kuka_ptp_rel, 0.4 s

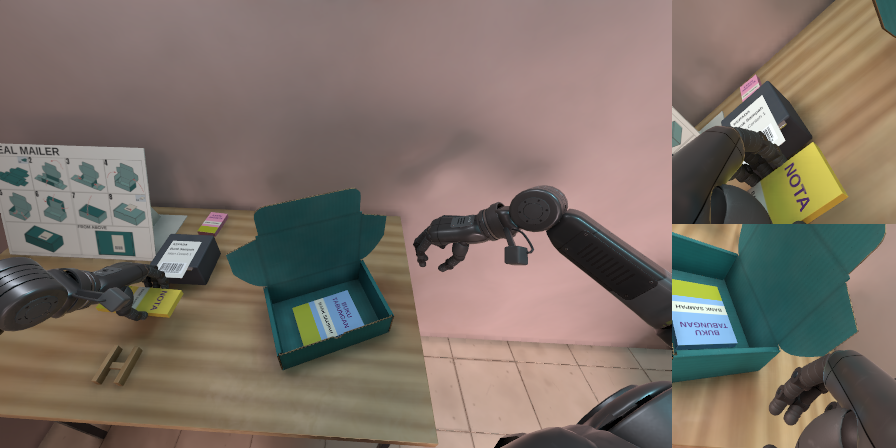R joints -11 66 16 115 89 -65 -30, 373 -363 137, 6 6 -100, 72 69 8, 24, tips 15 27 124, 24 67 126, 6 66 125, -10 40 66, -21 39 59. L joints 72 58 -83 108 60 -51 30, 492 216 108, 0 0 -100, -90 45 0, 52, tips 17 -26 123, 22 -93 124, 2 -93 125, -15 -92 124, -28 -103 103. Torso joints 336. Base. Camera 77 -29 613, 69 -25 -68, -34 -94 0

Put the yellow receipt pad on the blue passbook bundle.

R: PTP_REL {A1 0.05, A2 0.03, A3 -0.04, A4 -0.01, A5 0.01, A6 0.00, A7 0.02}
L: PTP_REL {A1 -1.58, A2 -5.84, A3 -0.07, A4 15.74, A5 -14.96, A6 -15.82, A7 26.03}
L: GRIP(37.1)
